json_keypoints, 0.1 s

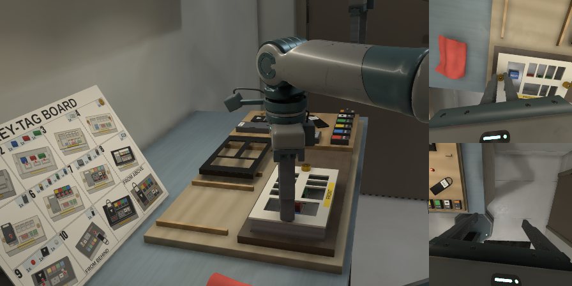R 476 -329 216, 0 0 -100, 0 -100 0, 128. L 429 552 83, 0 0 -100, 39 -92 0, 18. Base. Camera 210 1177 469, 46 -81 -36, -88 -46 -7
{"right": {"points": [476.7, -329.0, 336.3, 476.5, -255.3, 216.2, 476.4, -403.3, 216.5]}, "left": {"points": [428.3, 551.1, 203.5, 436.3, 533.9, 83.4, 421.4, 569.2, 83.5]}, "base": [0.0, 0.0, 0.000]}

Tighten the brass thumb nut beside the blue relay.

{"right": {"points": [476.8, -329.4, 336.2, 476.6, -255.6, 216.1, 476.5, -403.6, 216.3]}, "left": {"points": [429.0, 550.7, 203.3, 427.6, 540.5, 83.3, 429.4, 560.5, 83.3]}, "base": [-0.1, 0.0, 0.000]}
